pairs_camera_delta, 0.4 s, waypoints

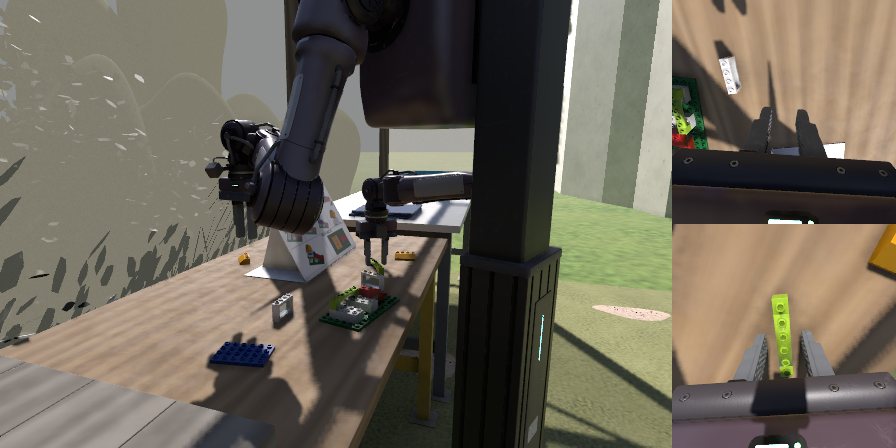R 117 107 1209, 1 98 19, 97 -6 24, 38. L -198 19 917, 1 98 19, -84 -10 54, 26. Base. Camera 1106, -1 -98 -19

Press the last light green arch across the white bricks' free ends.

R: position x=+0 y=+6 z=+1 rotation rx=+0.2 ry=-0.1 rz=+0.4 grip=-7 | L: position x=+0 y=+0 z=+0 | base forward=+0 left=+0 turn_left=+0.0
